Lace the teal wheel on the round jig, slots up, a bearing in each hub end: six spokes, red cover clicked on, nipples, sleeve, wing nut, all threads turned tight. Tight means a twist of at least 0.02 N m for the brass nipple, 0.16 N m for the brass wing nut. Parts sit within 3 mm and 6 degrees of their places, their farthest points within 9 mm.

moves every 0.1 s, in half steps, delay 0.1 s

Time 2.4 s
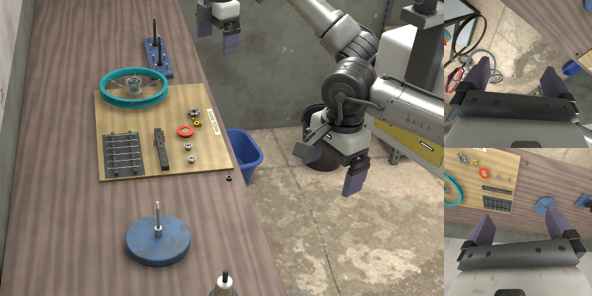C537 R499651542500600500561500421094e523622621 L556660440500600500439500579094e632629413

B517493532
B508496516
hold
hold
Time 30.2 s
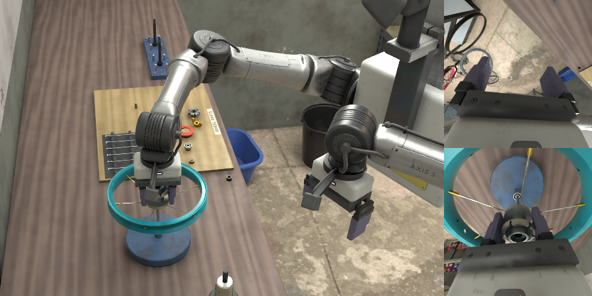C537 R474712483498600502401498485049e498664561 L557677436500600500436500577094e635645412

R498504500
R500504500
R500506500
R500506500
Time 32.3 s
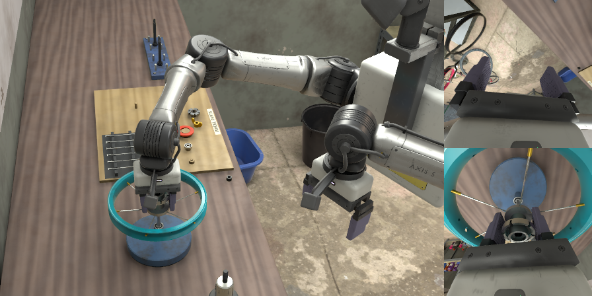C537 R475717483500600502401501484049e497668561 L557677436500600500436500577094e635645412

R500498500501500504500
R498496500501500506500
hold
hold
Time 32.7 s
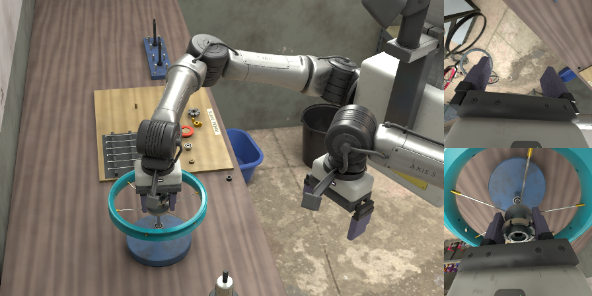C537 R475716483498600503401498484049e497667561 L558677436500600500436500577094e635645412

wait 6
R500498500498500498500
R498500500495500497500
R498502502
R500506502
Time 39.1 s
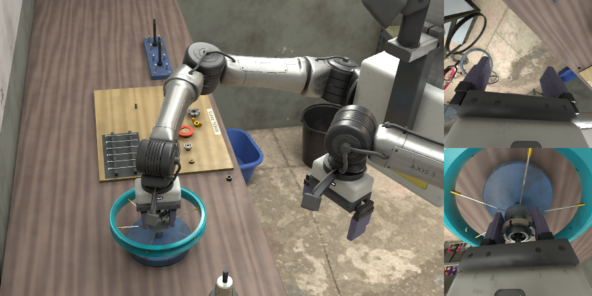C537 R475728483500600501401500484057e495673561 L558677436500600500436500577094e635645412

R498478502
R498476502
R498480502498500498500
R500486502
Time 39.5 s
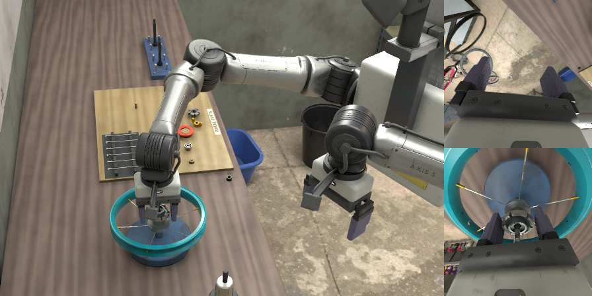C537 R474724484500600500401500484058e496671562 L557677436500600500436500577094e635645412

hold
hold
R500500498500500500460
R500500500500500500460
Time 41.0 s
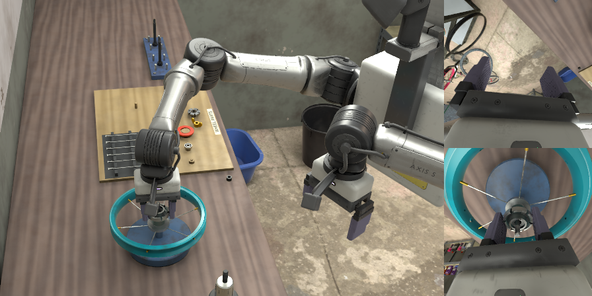C537 R475724484500600499401500484049e496671563 L557677436500600500436500577094e635645412

R500518500
R500520500
R500520502
hold
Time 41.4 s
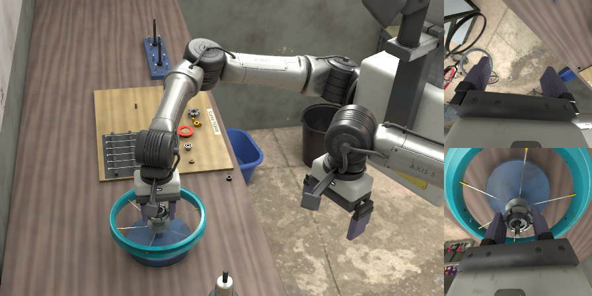C537 R474724484501600499401500484049e496671563 L557677436500600500436500577094e635645412

hold
hold
R500512502
R500508502
R500504502
R500500502502500500510
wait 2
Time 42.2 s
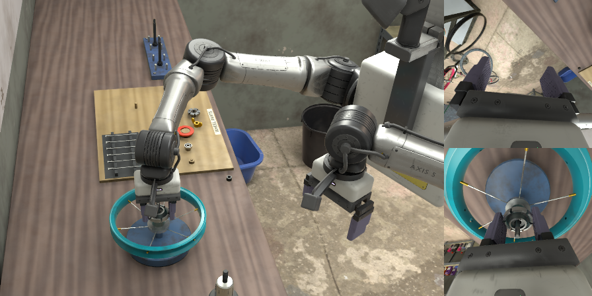C537 R475724484501600500401500484049e496671563 L557677435500600500436500577094e635645412

hold
R500500500
hold
hold
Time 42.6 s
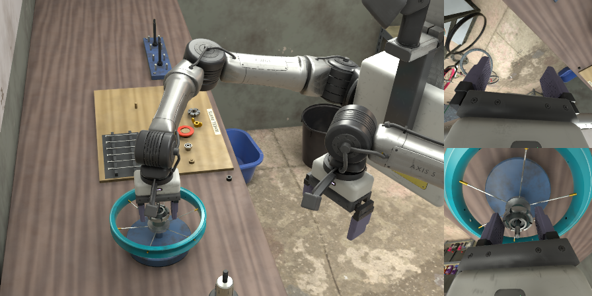C537 R475724484501600500401501484059e496671563 L557677436500600500436500577094e635645412

hold
R500494500
R500486500
R500466500
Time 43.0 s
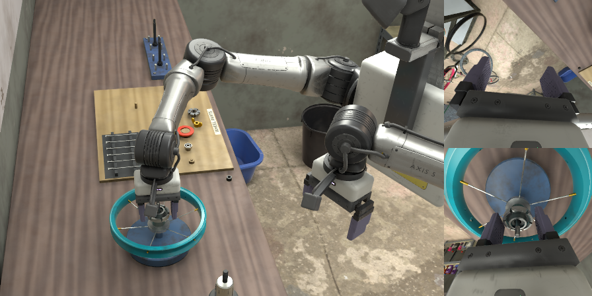C537 R475723484501600500401501484059e496670563 L557677436500600500436500577094e635645412

R500446500
R499428504
R501426514500500500480
R505452546
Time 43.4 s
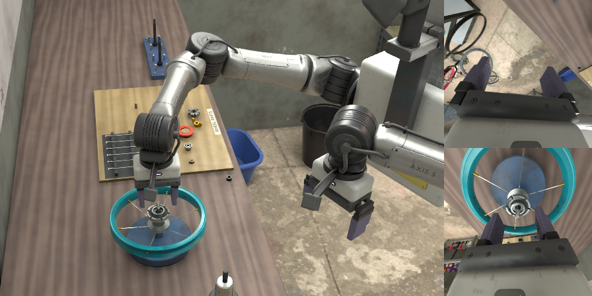C537 R475708486500600500401500484059e497665564 L557677435500600500436500577094e635645412

R512488581
R514518611e492502614
R516530623e498508627
R517536627
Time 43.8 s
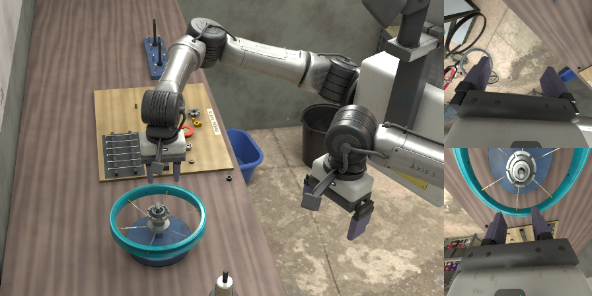C537 R477711505500600500401500484038e496664585 L557677436500600500436500577094e635645412

R519536627
R519536627
R517536629
R517536627
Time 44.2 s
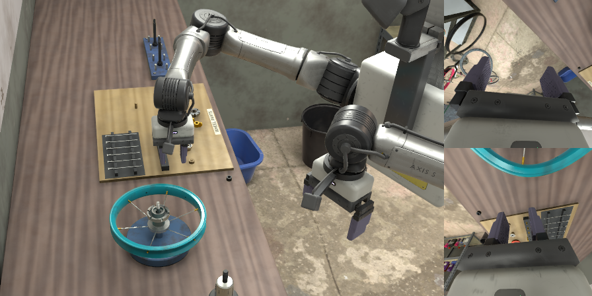C537 R481719535500600500401500484039e499671611 L557677436500600500436500577094e635645412

R519536627
R517534621
R517532617
R514528601
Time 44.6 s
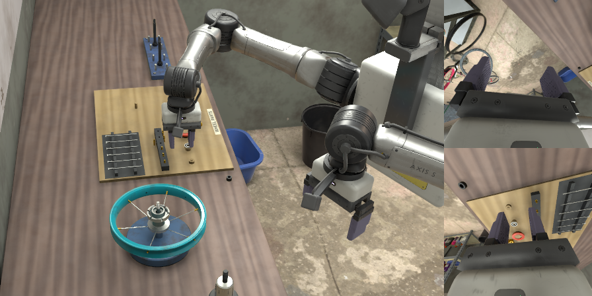C537 R484725557500600500401500484039e510681635 L557677436500600500436500577094e635645412

R511524586
R508518564
R506512544
R503508524
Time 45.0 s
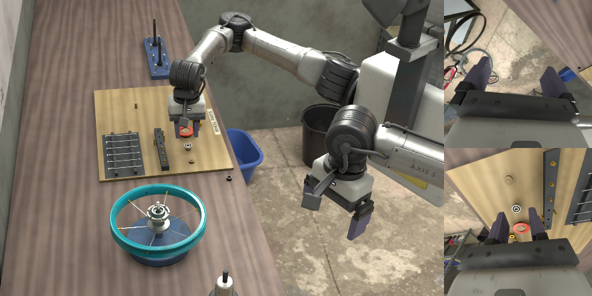C537 R486729571500600500401500484039e519687646 L558677436500600500436500577094e635645412

R500504512
hold
hold
R500500500
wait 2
R500506500
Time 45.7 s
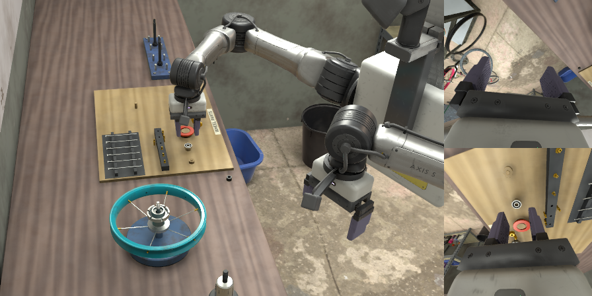C537 R486729573501600500401501484039e520688647 L557677436500600500436500577094e635645412

R502516500
R502532500
R504544499500500502500
R502546502
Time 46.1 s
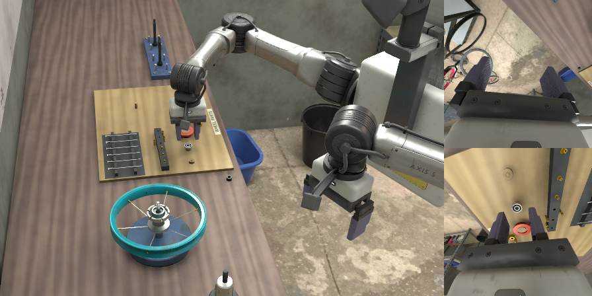C537 R487737573500600500401500484039e520689647 L557677436500600500436500577094e635645412

R502540502
R502526500
R502514500
hold
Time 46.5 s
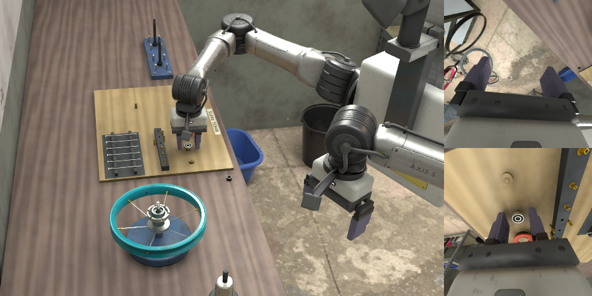C537 R487742573500600500401500484039e520689647 L557677436500600500436500577094e635645412

hold
R498500500500500500462
hold
hold
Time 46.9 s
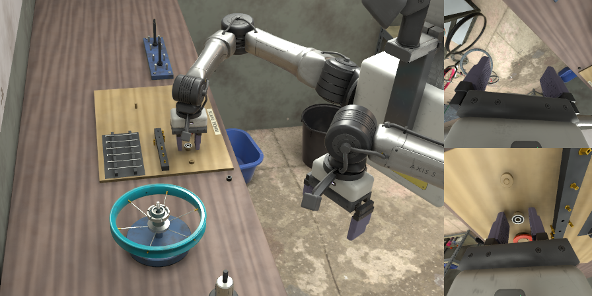C537 R487742573500600500401500484039e520689647 L557677436500600500436500577094e635645412

hold
hold
hold
hold
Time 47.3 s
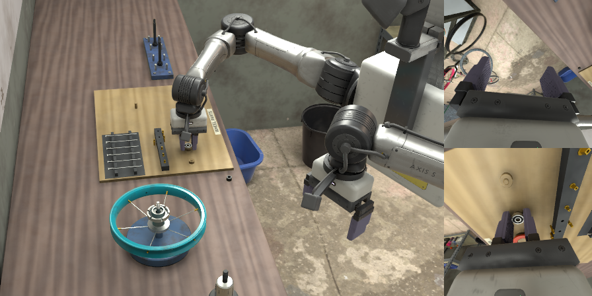C537 R487742573500600500401500484021e520689647 L557677436500600500436500577094e635645412

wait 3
R500494500
R500486498
R500474490
R497466476
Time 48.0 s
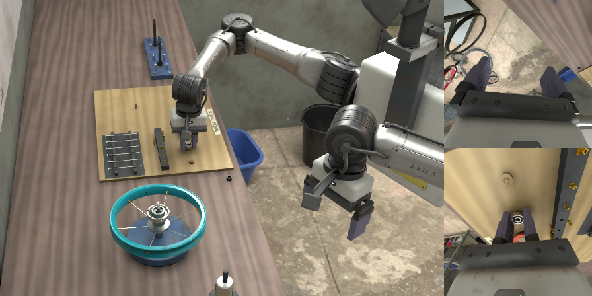C537 R487740573500600500401500484021e520689647 L557677436500600500436500577094e635645412

R491460443
R486458409e441456428
R484458387e431448405
R481458379e435446395
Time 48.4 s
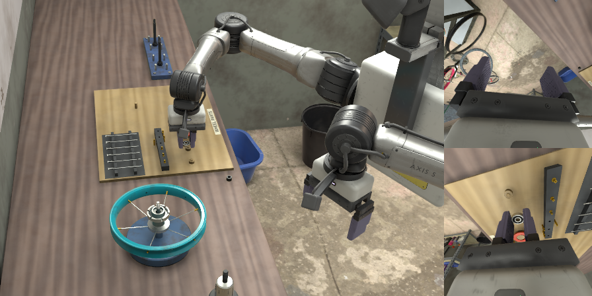C537 R485731559500600500401500484021e509681634 L558677436500600500436500577094e635644412

R483460379e444450393
R483458379
R483458379
R483458379
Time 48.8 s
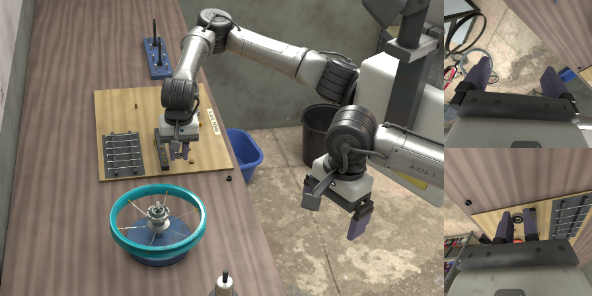C537 R482723534500600500401500484021e499672610 L557677436500600500436500577094e635645412

R483460379
R485458379
R485460381
R483460383e501472380
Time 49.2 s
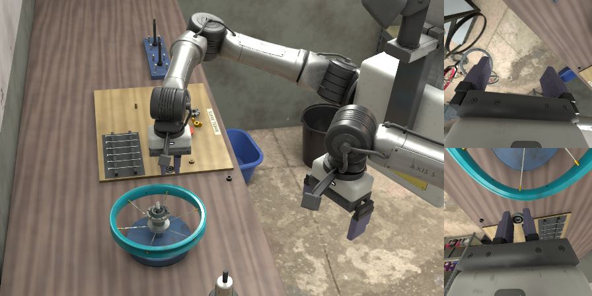C537 R478713506500600500401500484021e495666585 L557677436500600500436500577094e635645412

R483464389e508476386
R485470403
R491488432
R495500462
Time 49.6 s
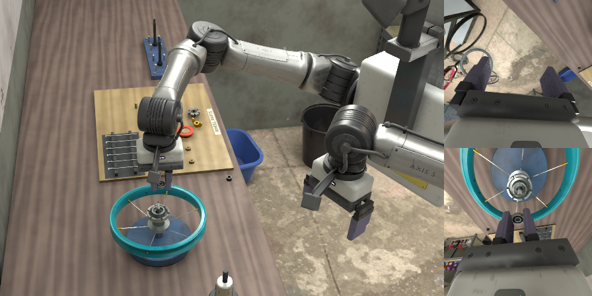C537 R475707486500600500401500484021e497662564 L557677435500600500436500577094e635645412

R495508487
hold
R498504500
hold
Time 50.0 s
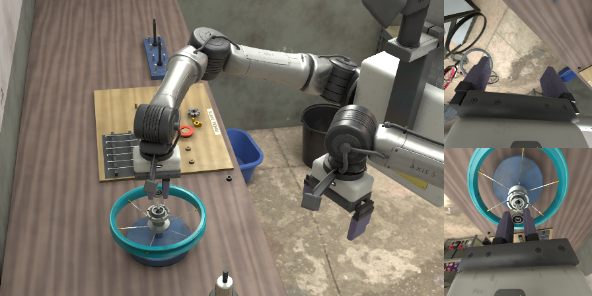C537 R475708484500600500401500484021e498663562 L557677436500600500436500577094e635645412

hold
hold
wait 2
R500506500
R500512502
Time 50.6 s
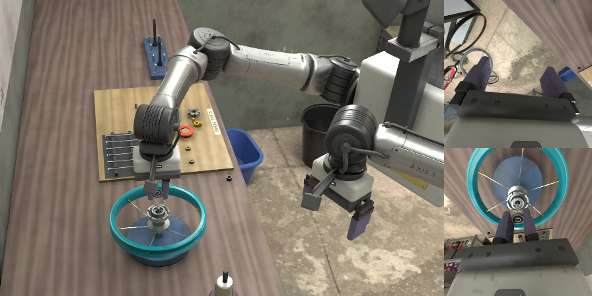C537 R474709484500600500401500484021e497663562 L557677436500600500436500577094e635645412

R500524502
R502528500
R502524500
R500512500
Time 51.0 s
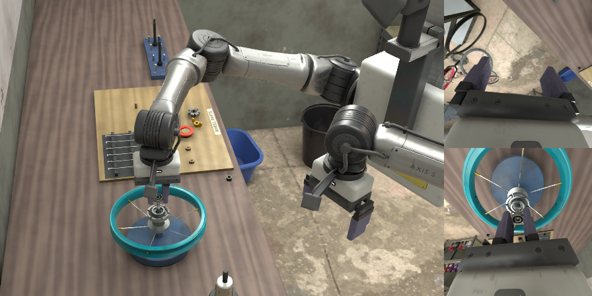C537 R475713484500600500401500484021e497666563 L557677436500600500436500577094e635645412

hold
R500502500
hold
hold
R498504498501500494500
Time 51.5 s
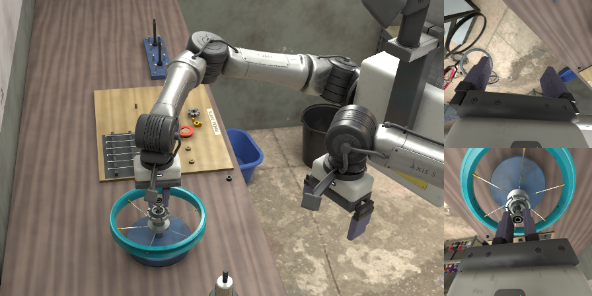C537 R475714484500600500401500484021e497666563 L557677436500600500436500577094e635645412

R498510498502500487500
R498514498501500484500
R498514498502500487500
R496514499501500494500
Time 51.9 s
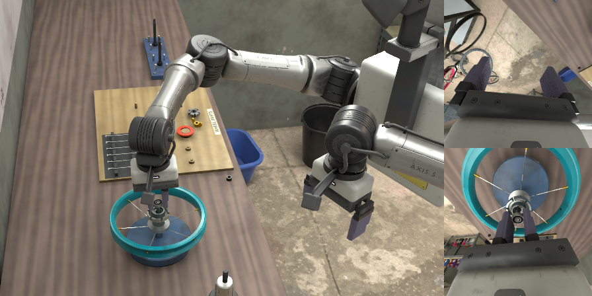C537 R475716484509600501402509484021e497669560 L558677436500600500436500577094e635645412

R496516499
R498512500498500513500
R500508500496502523500
hold
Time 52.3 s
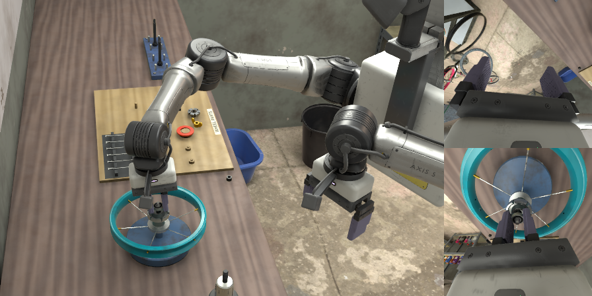C537 R475718484505600501401505484021e496668562 L557677436500600500436500577094e635645412

R500506500499500506500
hold
hold
R500504500494500501500
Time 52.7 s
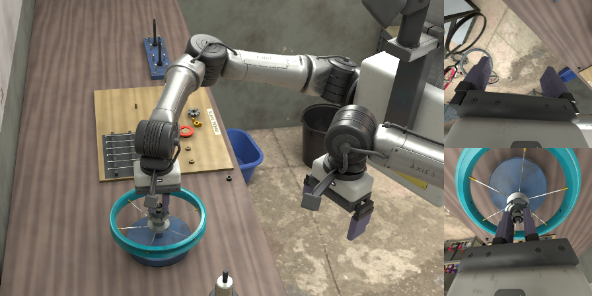C537 R475718484500600500401500484021e496668562 L557677436500600500436500577094e635645412

R500502500490500500500
R500502498492500500500
R501502496
R502502498511500502500
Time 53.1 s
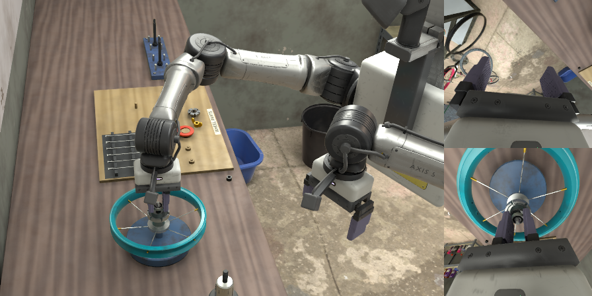C537 R475718484500600496401500484021e496668564 L557677436500600500436500577094e635645412

R500502498519500502500
R500502502515500503500
R499502504504500501500
R500504502496500499500
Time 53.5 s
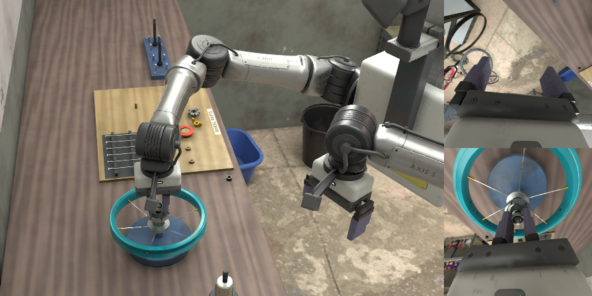C537 R475718484499600504401499484021e497667561 L558677435500600500436500577094e635645412

R500504500491500498500
hold
hold
hold
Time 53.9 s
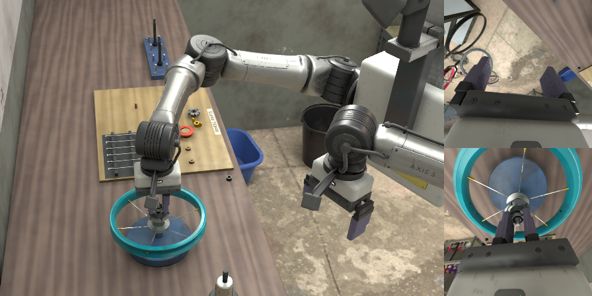C537 R475719484500600501401500484021e496668562 L557677436500600500436500577094e635645412

hold
R498502502498500500500
R498506502
R498510502
R500510502
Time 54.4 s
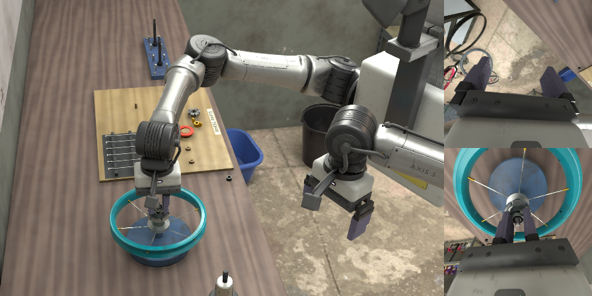C537 R475719484500600499401500484021e496669563 L558677435500600500436500577094e635645412

R500506500
hold
hold
R500502500500500500510
R500502500500500500506
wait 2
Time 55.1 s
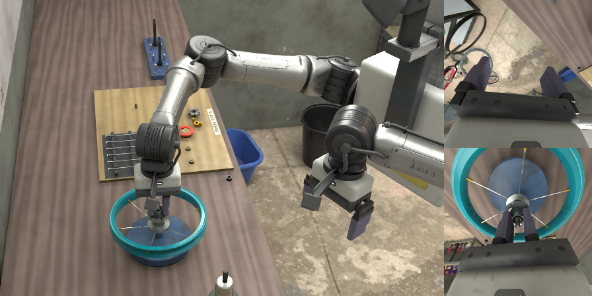C537 R475720484500600500401500484021e496669563 L557677436500600500436500577094e635645412

hold
hold
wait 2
R500494500
R500488500
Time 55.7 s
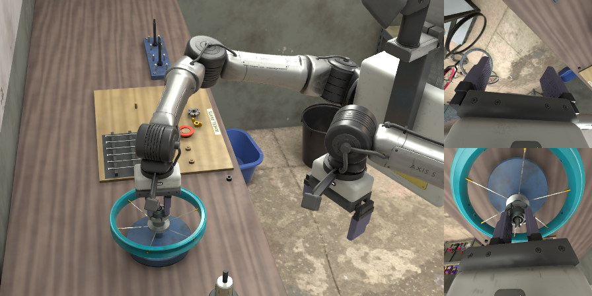C537 R475720484500600500401500484027e496669563 L557677436500600500436500577094e635645412

R500486500
R500490500
hold
hold
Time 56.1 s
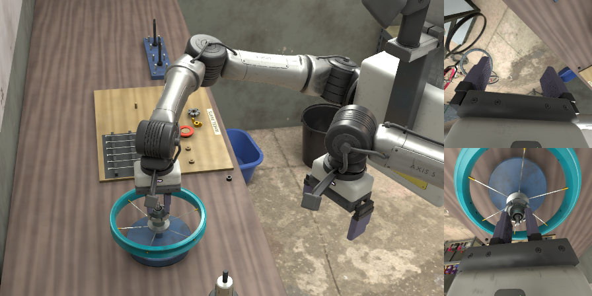C537 R475718484500600500401500484027e496668563 L557677436500600500436500577094e635645412

R500500500500500500485
hold
hold
hold
hold
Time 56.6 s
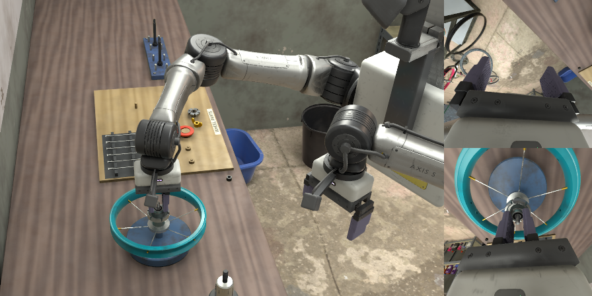C537 R475718484500600500401500484012e496668563 L557677436500600500436500577094e635645412

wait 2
R500504500
R500508500
R500514500
R500516500
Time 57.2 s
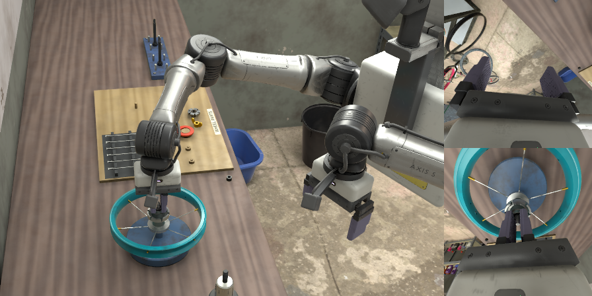C537 R475719484500600500401500484012e496668563 L557677436500600500436500577094e635645412

R500524500e500504498
R500530500
R500532502
R502530502
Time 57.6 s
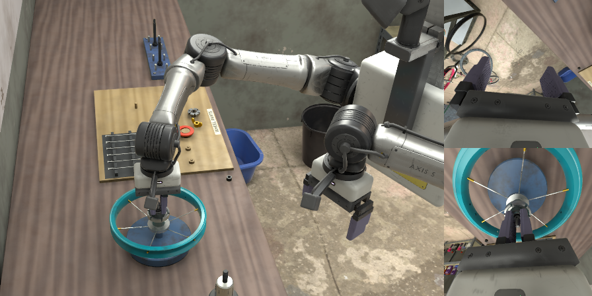C537 R474720483500600499401499484012e496668563 L557677435500600500436500577094e635645412

R503528504
hold
hold
R503522504
R503516504
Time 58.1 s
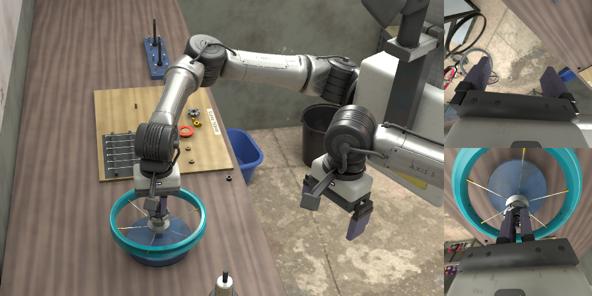C537 R474720483500600499401500484012e496668563 L557677435500600500436500577094e635645412

R503500504
R503482504
R503456504
R499440504500502500503
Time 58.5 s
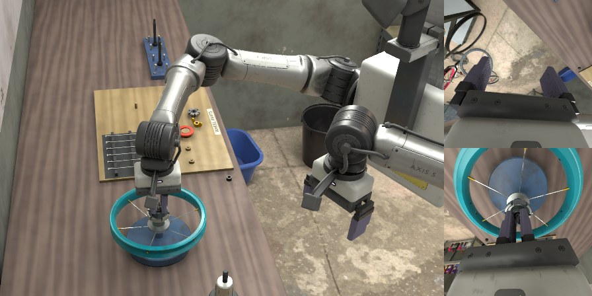C537 R475714484500600500401500484012e497667563 L558677436500600500436500577094e635645412

R490452524498512500500
R484476552494526499500
R474504589492542500500
R466520610490552500500
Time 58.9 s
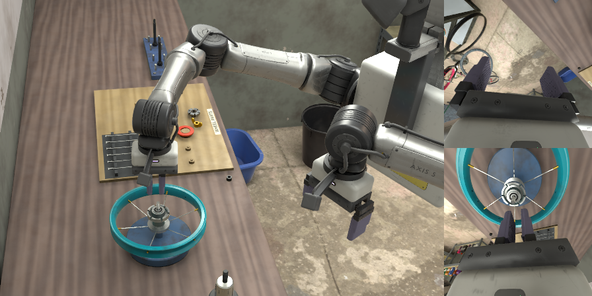C537 R472710494499600496400499501015e496664574 L557677435500600500436500577094e635645412

R462528619490556500500e497516621
R462530617490556502500e507516621
R462530617491556504500e515518617
R462530619489556504500
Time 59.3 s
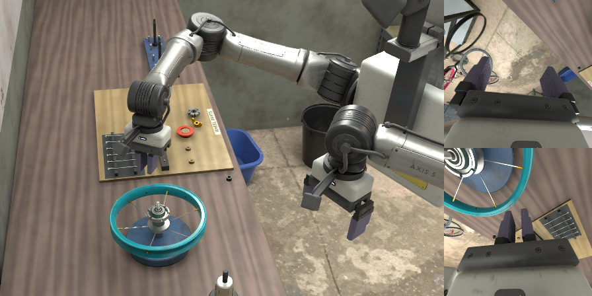C537 R464716518495599490409500541015e496668599 L557677436500600500436500577094e635645412

R462528621491556506500
R462530619491556506500
R460530620491556508500
R460530620493556507500
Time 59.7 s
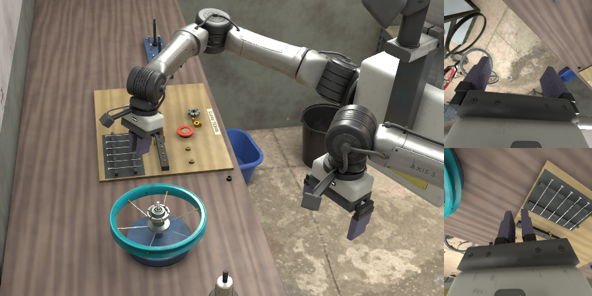C537 R455723547484598486436500577015e503675621 L557677436500600500436500577094e635645412

R462528617496556509500
R465526611496552509500
R470522598496544509500
R473520583497538507500
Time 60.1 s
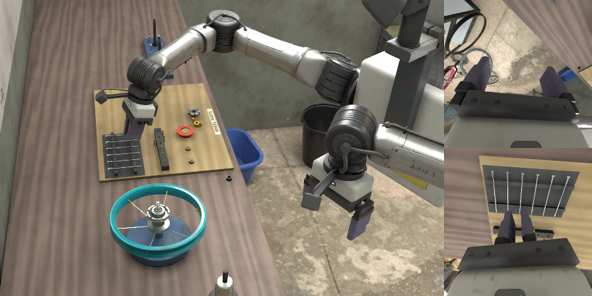C537 R448727566475596490463501593015e510682635 L557677436500600500436500577094e635645412

R479514561499528506500
R486510542501520504500
R492506522500512502500
R496504511
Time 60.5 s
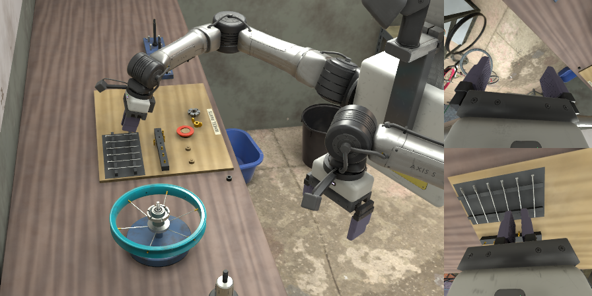C537 R445730576471596494479500598015e513685640 L557677436500600500436500577094e635645412

hold
hold
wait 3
R498504498
R491512498
